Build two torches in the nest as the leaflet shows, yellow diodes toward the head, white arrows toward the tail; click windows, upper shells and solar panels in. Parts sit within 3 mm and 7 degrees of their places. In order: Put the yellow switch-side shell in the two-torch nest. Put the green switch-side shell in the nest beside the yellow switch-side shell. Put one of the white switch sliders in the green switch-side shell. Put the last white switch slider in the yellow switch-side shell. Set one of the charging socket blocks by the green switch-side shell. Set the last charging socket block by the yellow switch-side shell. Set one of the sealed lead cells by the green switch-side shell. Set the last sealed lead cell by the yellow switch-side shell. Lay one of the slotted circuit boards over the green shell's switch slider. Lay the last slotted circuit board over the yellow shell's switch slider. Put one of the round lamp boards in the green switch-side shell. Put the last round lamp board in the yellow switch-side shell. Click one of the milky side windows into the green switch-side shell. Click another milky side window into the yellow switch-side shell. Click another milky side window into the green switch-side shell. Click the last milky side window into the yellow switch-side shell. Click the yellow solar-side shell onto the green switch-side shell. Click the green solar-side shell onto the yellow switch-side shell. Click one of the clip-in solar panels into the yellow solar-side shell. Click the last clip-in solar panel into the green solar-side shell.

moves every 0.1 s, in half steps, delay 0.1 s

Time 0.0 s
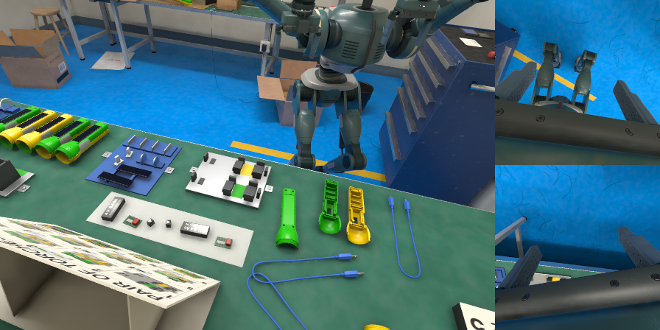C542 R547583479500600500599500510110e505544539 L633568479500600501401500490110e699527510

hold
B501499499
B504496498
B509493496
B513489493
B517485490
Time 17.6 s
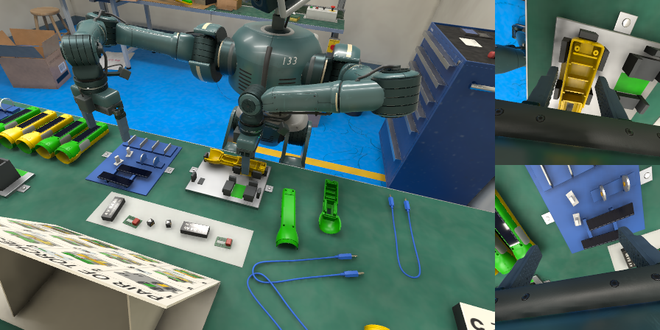C542 R415612401500600501590500456110e396569472 L511636397500600500472500404054e578559373

L504454499500496500500
L528442488500478500500
L552442480500458500500e570464517
L570464474500446500500e584474519
L577488472500442500500e588490518
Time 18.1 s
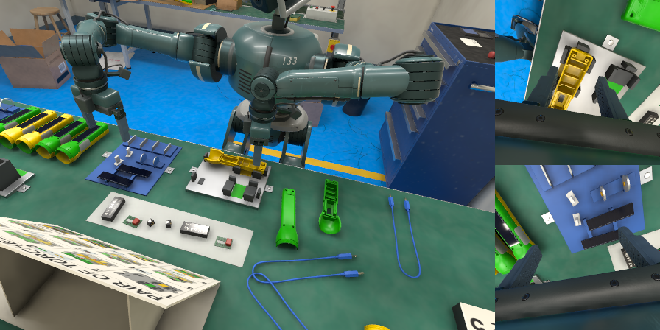C542 R415612401500600501590500457110e396569472 L519623394500600500493500400054e587553376

L580498470500440500500
L578500468500440500500
L578500470500438500500
L580500470500438500500
L580500470500440498500
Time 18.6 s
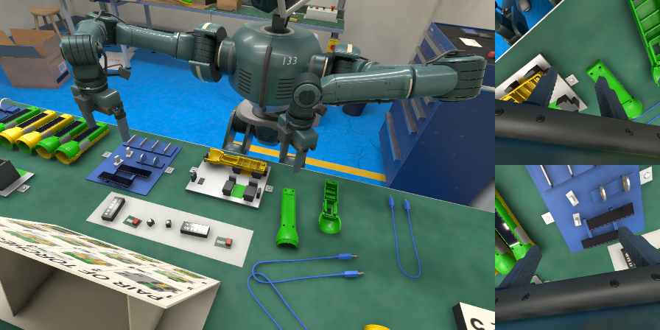C542 R415612401500600501590500456110e396569473 L543623386499600500554501416054e617554384

L578500468500440498500
L578500470498440500500e573520547
L578502470498440500500e567524547
L573514473500444498500e560532542
L564528475500452500500e547534536
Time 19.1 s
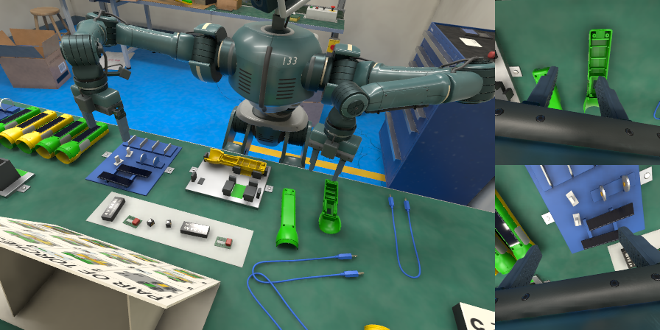C542 R415612401500600500590500456110e396569473 L562623378499600500589500454054e633560394

L539536483500470500500
L514536493500488500500
L502524499
hold
L500500502
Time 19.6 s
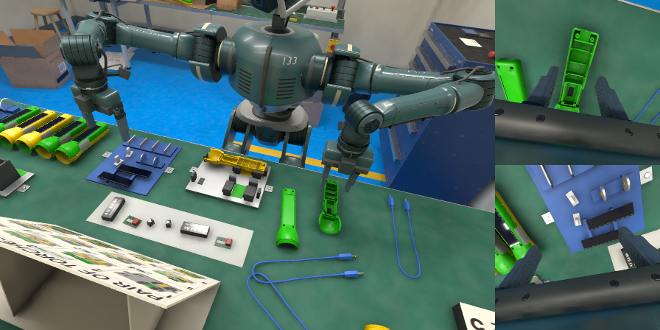C542 R415612401500600501590500456110e396569473 L569631376500600500596500472054e640566399

L500500500
hold
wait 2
L499516504496500501500
L500530508491498502500
L502534507494498500500
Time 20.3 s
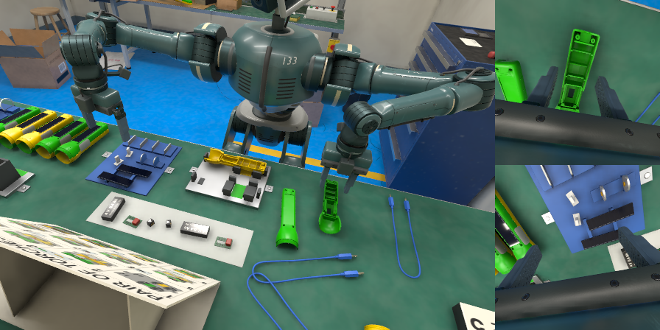C542 R415612401500600501590500456110e396569472 L569634376499600497596500472054e641568399

L501530502496500501500
L500528500
L500524500
L500514500
hold
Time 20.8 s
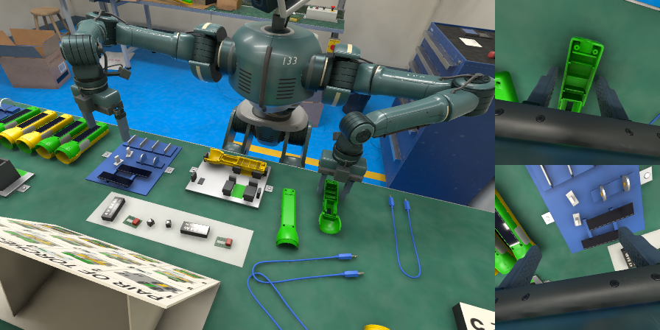C542 R415612401500600501590500456110e396569472 L570641377499600495596500472054e641570398

hold
L500500500500500500479
hold
hold
hold
hold
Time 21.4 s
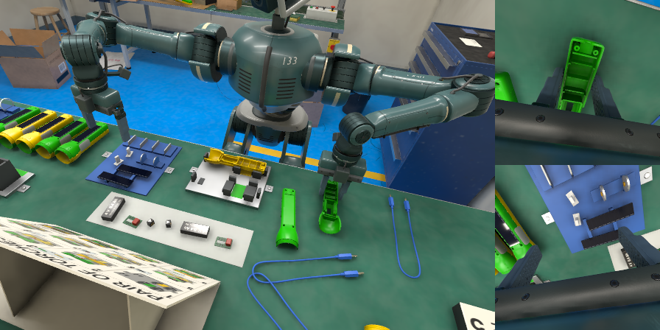C542 R415612401500600501590500456110e396569472 L570641377499600495596500472037e641570398

hold
L500500500500500500496
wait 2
R500516500500500500460 L500474500502500499500
R500532500500502500460 L496446499504502499500
R500552502498502500460 L482418500504512499500
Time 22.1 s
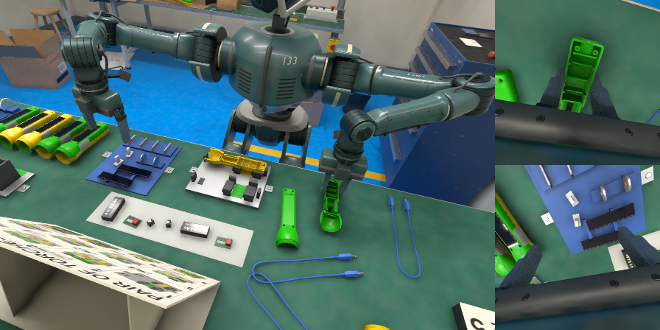C542 R415616401500600501590500456100e396570473 L569635377499600496596500472035e641568399

R500562502498500500460 L465406502507524498500
R500552502500500498460 L438430501505542497500
R500534500500500498460 L418468500502558499500
R500516500500500500460 L409492500500564498500
R500504500500500500460 L407498500500564500500e412472449
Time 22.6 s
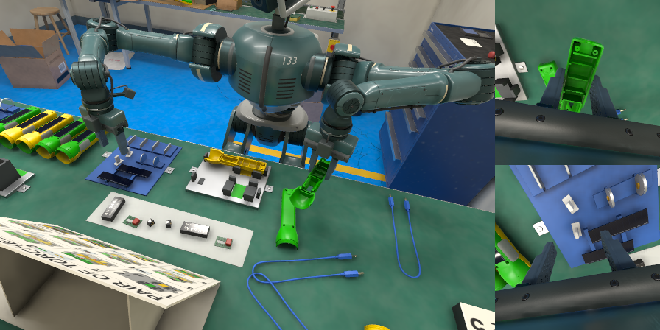C542 R415627401501600500590500456055e395573474 L552620376501600500575499434035e625557388

R500500500500500500465 L407500500500564502500e410478457
L408500498500566502500e411488461
L408502498500566500500e410498463
L407500500500564500500e411500470
L407500500500564502500e411504476
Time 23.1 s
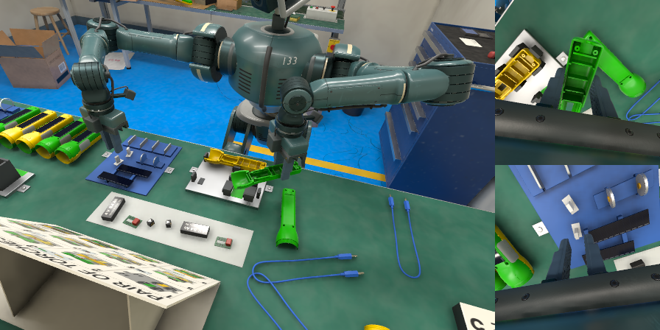C542 R415627401500600500590500455020e395573474 L526620376501600500523500403035e599554377

L409502500500564502500e410508482
L414514499500562500500
L422526499500554500500
L451536498500534502500
L482540498500514502500
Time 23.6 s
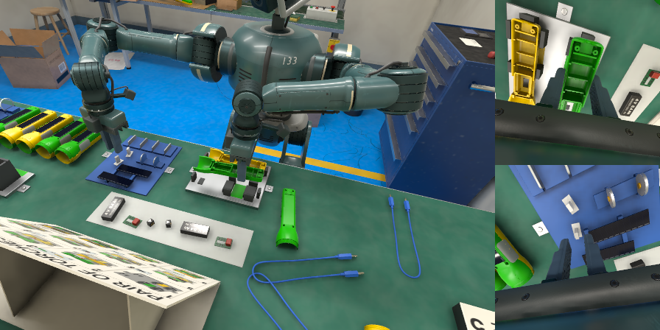C542 R415627401501600500590500456020e395573474 L505626376501600500473500404035e579559373

L498526500
L500510500
hold
hold
hold
hold
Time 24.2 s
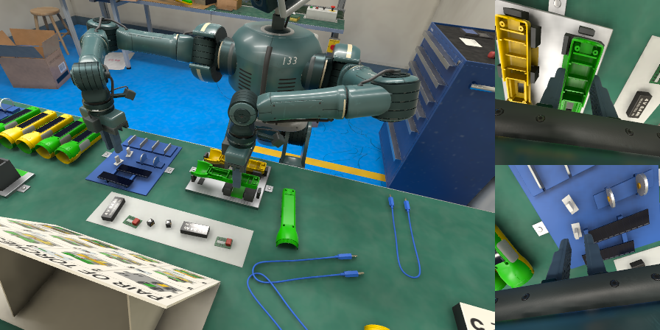C542 R415627401501600500590500456020e395573474 L505629376500600500472500404035e578561373

R498516500 L500508500
R496532499500502500500 L502518500
R498536500 L500522500
R500530500 L500520500
R500516500 L500520500
L500518500
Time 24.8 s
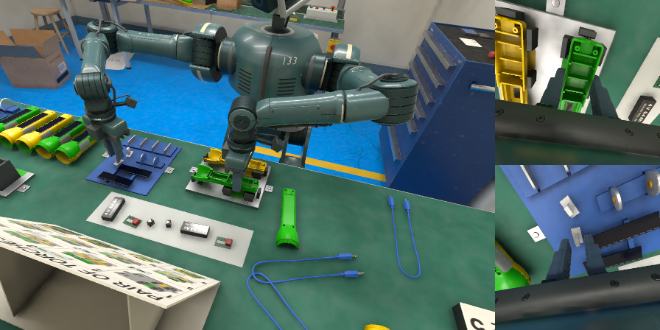C542 R415634401501600500589500455020e395575473 L505634376500600500472500404035e578563372

R500500500 L500510500
hold
hold
R500500500500502500486 L500500500500500502510
L500500500500500502509
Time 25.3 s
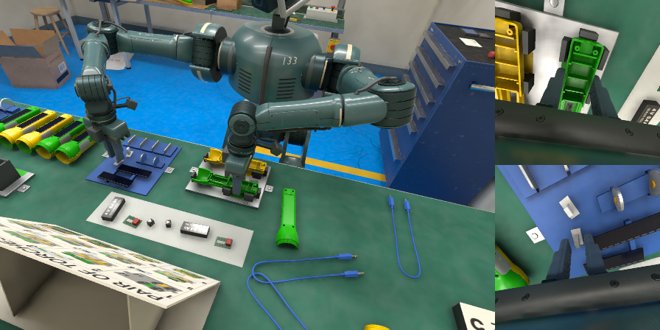C542 R415634401501600500589500454019e395575473 L505636376500600500472500404035e578564372

hold
hold
hold
hold
R500478500500500500497 L500478500
R504454499500502502500 L502452500
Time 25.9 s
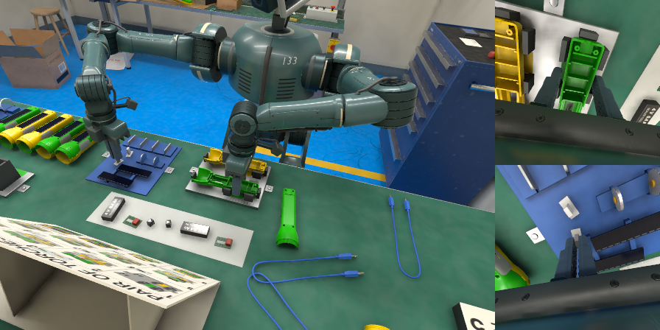C542 R415633401501600500589500454005e395575474 L505634376499600500472500404044e578563372

R522430493500510502500 L506422500
R545420484500524500507e509462473 L515406499500498498500e519454515
R576442478500540500500e513458456 L547416493e548456516
R599474473500552500500e517464440 L581440489
R611494470500558500500e524466430 L603470484
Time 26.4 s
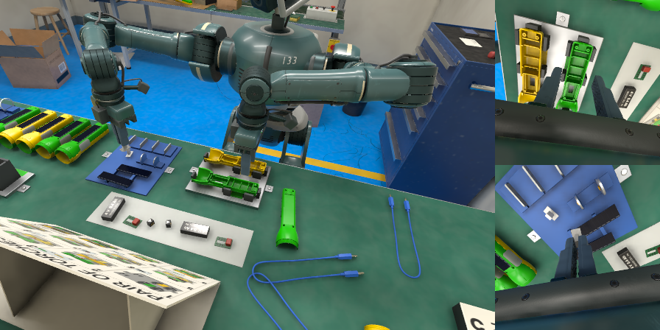C542 R427618398499600500576500435005e397568468 L512614375500600500473500404044e584555375

R611498468498560500500e531464425 L611492484
R612500470498560500500e535466424 L613500485
R612502470499560498500e544468420 L613500485
R611502470499560498500e553468420 L613500485
R609500467498560500500e561470420 L613502483
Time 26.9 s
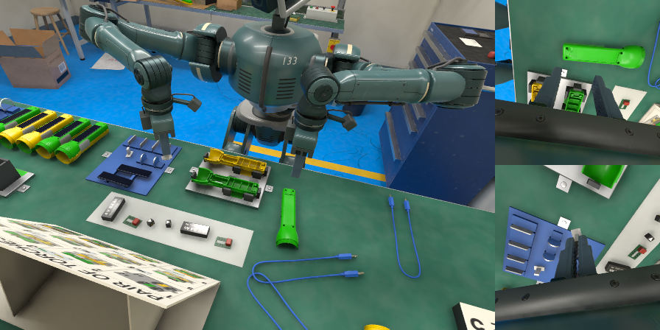C542 R461618389499600500524500403005e409557442 L546612371500600500473500404044e620559384

R611500468498560500500e571470423 L612500482
R609504469499558498500e575474430 L602500486
R595516474500552498500 L577500490
R577530480504542499500 L549500492
R544538488507526498500 L522500495
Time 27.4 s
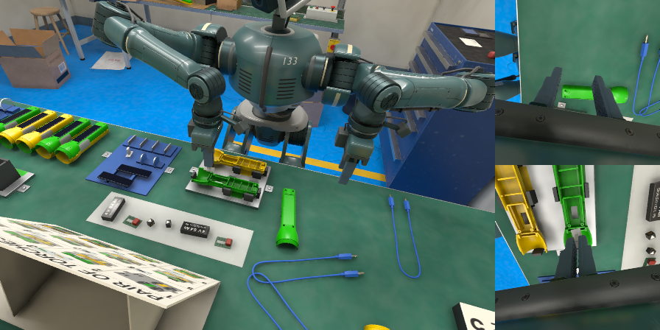C542 R488621381500600502475502403005e429552423 L570612367500600500473500404044e638566396

R516538496505510497500
R500524498503502497500
L500500500
hold
hold
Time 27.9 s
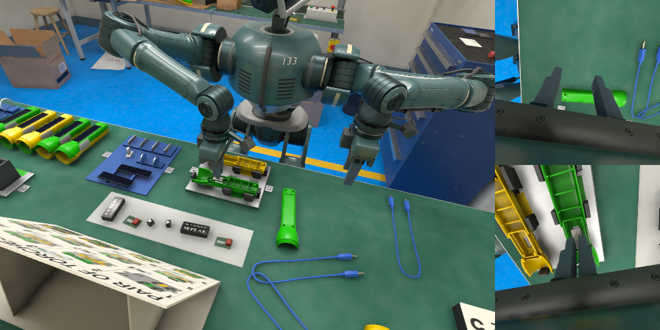C542 R490626380502600505471505405005e430555420 L571612367500600500473500404044e638567396

hold
R500510502
R501520504500500498500
R501516502
R500508500
hold
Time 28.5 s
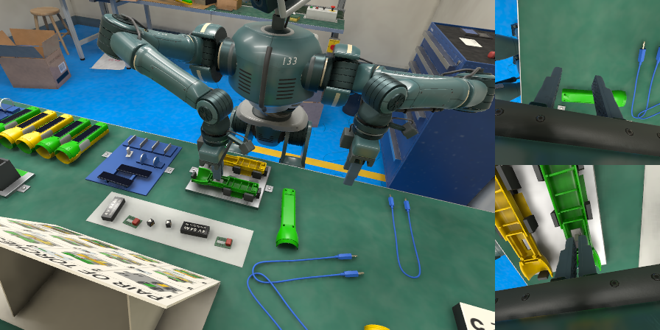C542 R490629381502600505471506405005e429556420 L570612367500600500473500404044e638567396

R499502498
R499504498498500501500
R500504502493500502500
R501504502493500502500
R502504500496500501500
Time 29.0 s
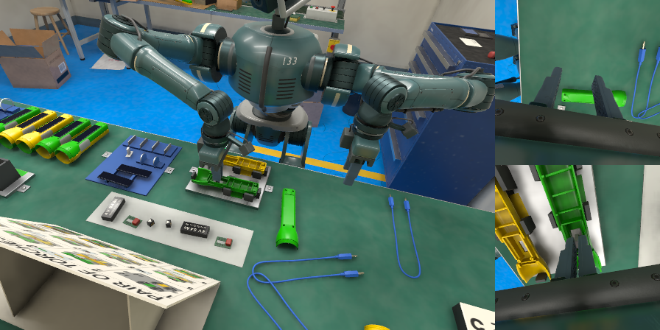C542 R490630381501600502471503404005e429556420 L570612367500600500473500404044e638567396

hold
R500502502
hold
hold
hold
R500502500500500500515
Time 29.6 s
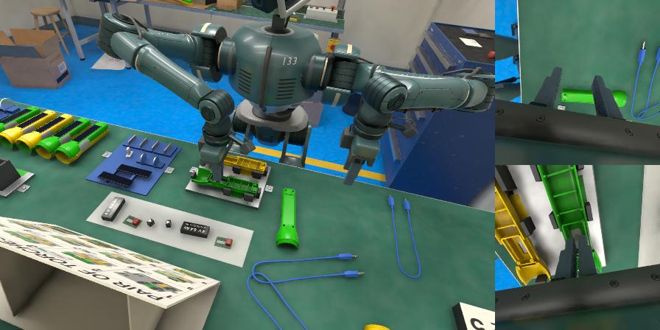C542 R490630381501600501471501404005e429556420 L570612367500600500473500404044e638567396

hold
hold
hold
R498486500500502500500
R496462501498504501500
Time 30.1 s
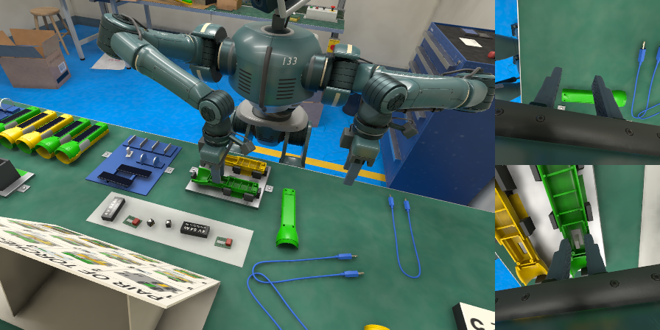C542 R490630381501600501470501404020e429556421 L570612367500600500473500404044e638567396

R472450512498516501500e482468531
R435458529500536502500e453470556
R404474540500554500500e431482578
R390488545500562500500
R388496546500564500500
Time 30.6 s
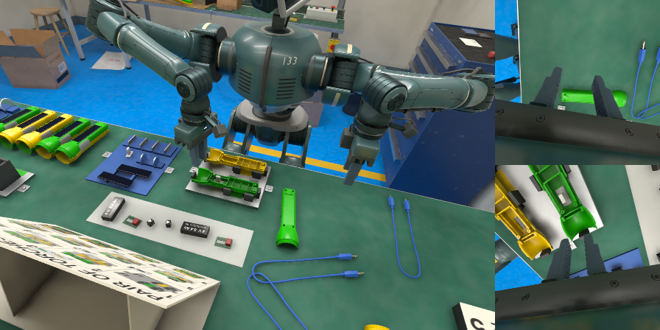C542 R474621387500600500443500418020e420550432 L570612367500600500473500404044e638567396

R387500548500564500500
R387502548500564500500
R387500548500564500500e452526601
R387500548502564500500e457544599
R387500548501564502500e462560596
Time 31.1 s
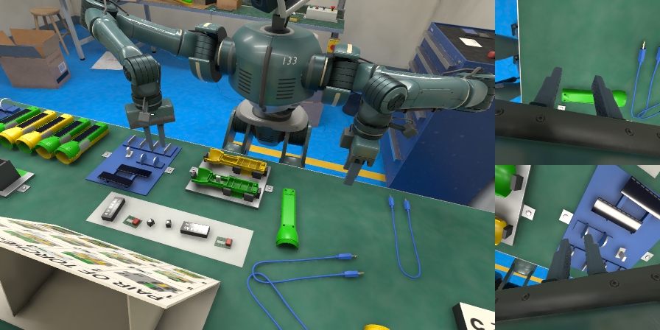C542 R440621402501600499404501472020e400559465 L571612367500600500473500404044e638567396

R392508545501560502500
R402520539500554500500
R427532529500540500500 L500500500
R463542516502520500500
R489534503502506500500
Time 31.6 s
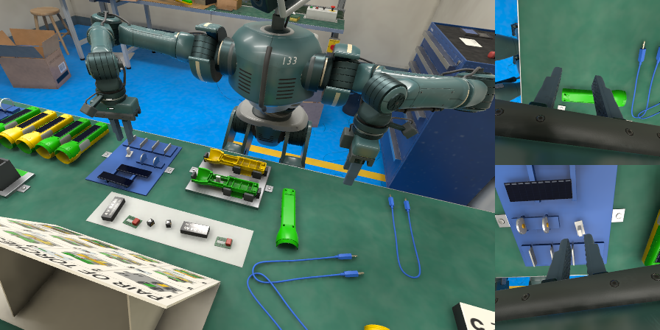C542 R419627411501600500401501513020e395573483 L570612367500600500473500404044e638567396

R498516500
hold
hold
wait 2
R500512498500496500500
R502524499500492502500
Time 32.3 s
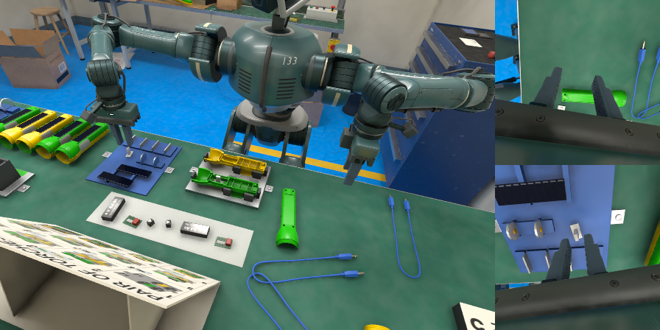C542 R419629411501600500401501513020e395573483 L570612367500600500473500404044e638567396

R502526500500494502500
R502520500500496500500
R500512500
hold
hold
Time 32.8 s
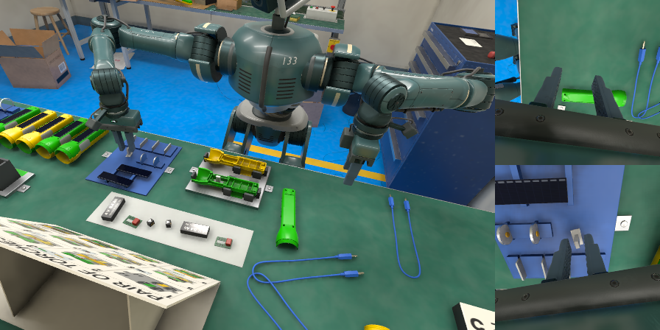C542 R419635411500600500400500509020e395574482 L570612367500600500473500404044e638567396

hold
R500500500500500500486
hold
hold
hold
hold
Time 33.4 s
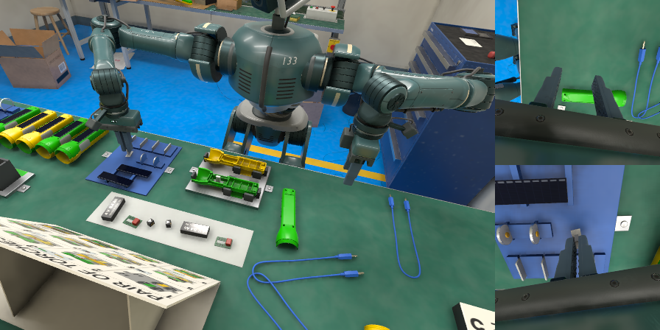C542 R419635411500600500400500509005e395574482 L570612367500600500473500404044e638567396

hold
R500478500500500500497
R504454499500498500500
R523430498500488500500
R549422494500476500506
R579444491502462500500
R602474488502450500500
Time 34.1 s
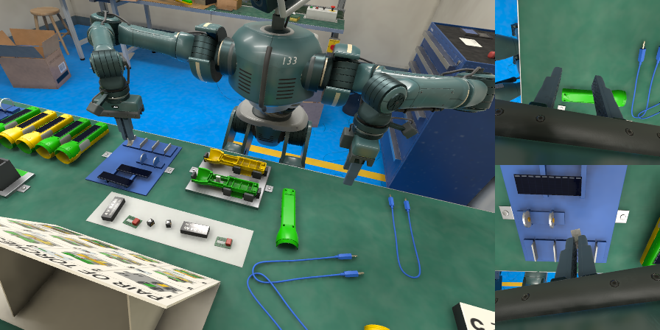C542 R427619410500600499400500496005e396568477 L570612367500600500473500404044e638567396

R613494487500444500500
R614500487498442500500
R614502487500442498500e531456417
R614502487500442498500e540456413
R614502487500442498500e549464409
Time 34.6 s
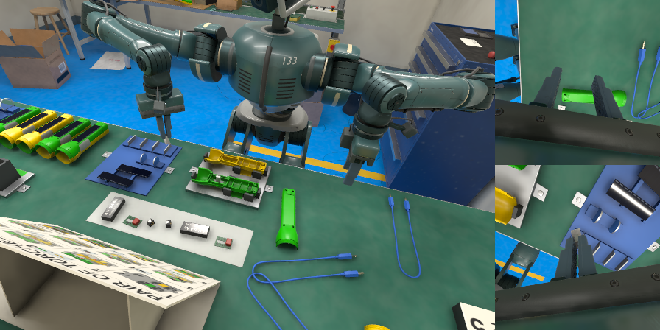C542 R454618407499600500413499450005e401558459 L570612367500600500473500404044e638566396

R617500486500442498500e559470405
R617500486500442498500e566474407
R613504487500444498500e571482413
R600518488501450496500
R581530489505460495500
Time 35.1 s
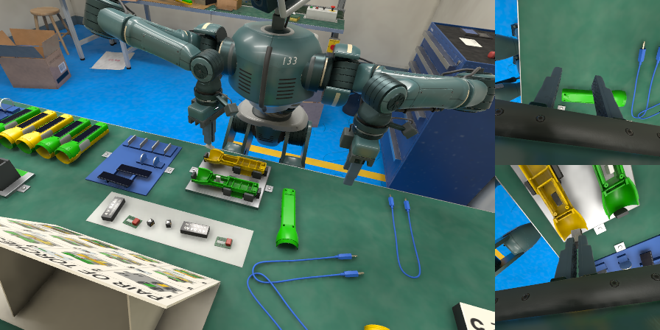C542 R488619404499600501456500410005e422550430 L570612367500600500473500404044e638567396

R547538493507476496500
R516538496507492496500
R502524499
R500508500500500498500
hold
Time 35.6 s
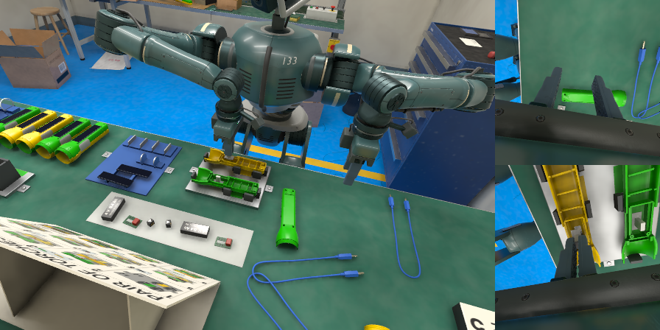C542 R496626402502600506470506405005e426555423 L570612367500600500473500404044e638567396

hold
hold
R498510500
R498518500
R498516500
R500508500
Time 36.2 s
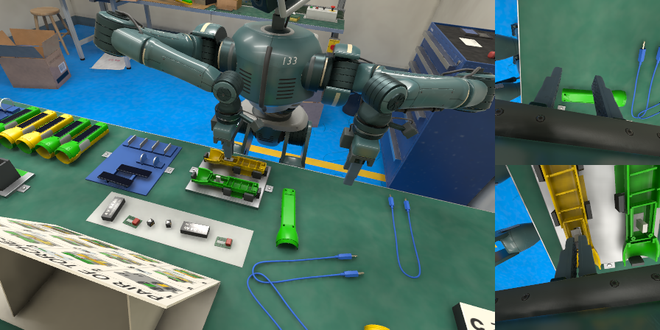C542 R496629402502600506470506405005e426556423 L570612367500600500473500404044e638567396

R500504498
R499502498498500501500
R500502500495500503500
R501504502493500502500
R500504500494500500500
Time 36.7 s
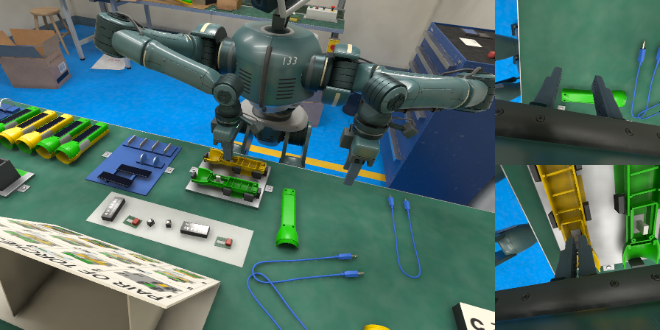C542 R496630402501600503470504405005e427556422 L570612367500600500473500404044e638567396

R500504500496500501500
R500504502
hold
hold
R500502500500500500521
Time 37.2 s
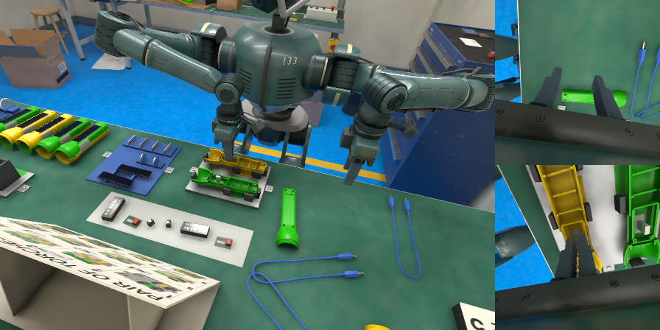C542 R496631402500600500470501404005e427555423 L570612367500600500473500404044e638567396

hold
hold
hold
hold
hold
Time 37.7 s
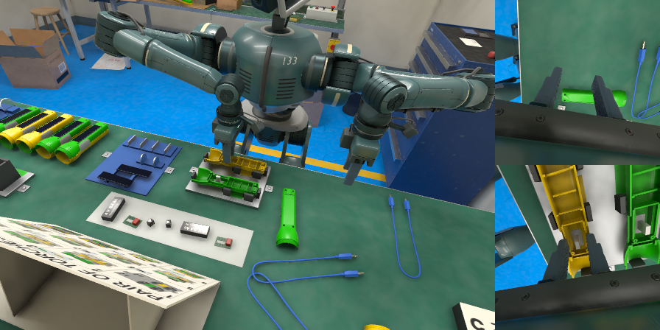C542 R496631402500600501470501405026e427556422 L570612367500600500473500404044e638567396

R500494500
R497474495
R491454485500498502500e496476516
R469460451500492502500e487486517
R446476417500486500500
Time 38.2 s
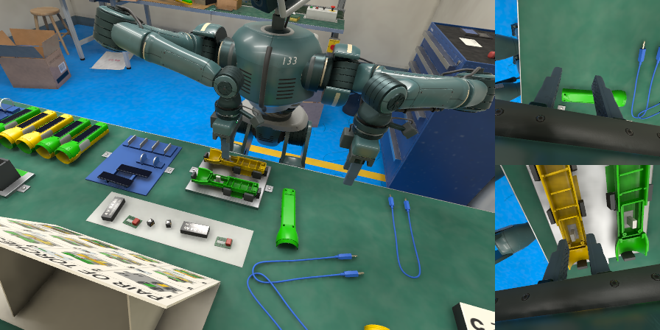C542 R495624400500600500472500404026e426553424 L570612367500600500473500404044e638567396

R433490397500482500500
R431498394500482502500
R432500392500482502500
R430502392500480502500
R432502392498480501500e518520476
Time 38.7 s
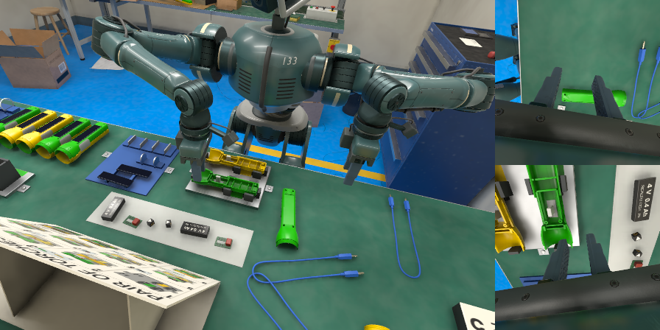C542 R476622372500600501488501401026e423559424 L570612367500600500473500404044e638567396

R435506397498482500500e526520471
R445526414500486500500
R460548437500488500500
R478554464
R493548486498498500500
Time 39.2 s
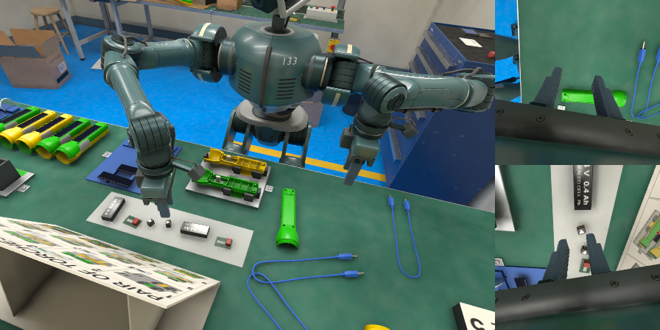C542 R462630349501600501502501400026e429568416 L570612367500600500473500404044e638567396

R500528498
R500510500500500500500
hold
hold
hold
R502510500500494500500
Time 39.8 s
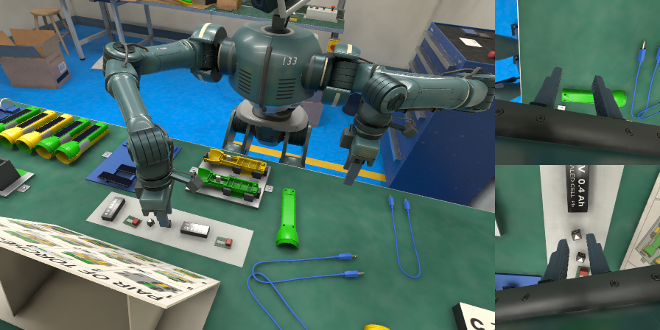C542 R462634348501600501502501400026e429570415 L570612367500600500473500404044e638567396

R504520501500490500500
R504524501
R502520500
R500510500500498500500
R500502500
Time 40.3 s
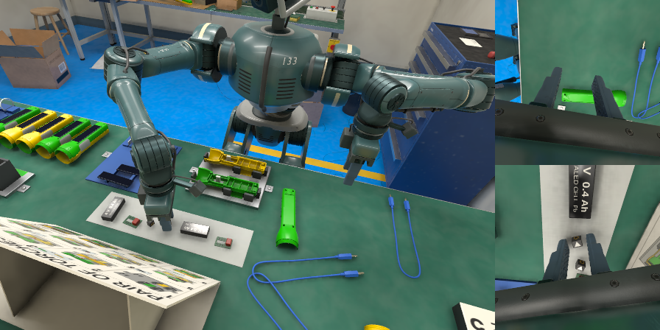C542 R462639348501600501507501400026e429573415 L570612367500600500473500404044e638567396

hold
hold
R500500500500502500483
hold
hold
hold
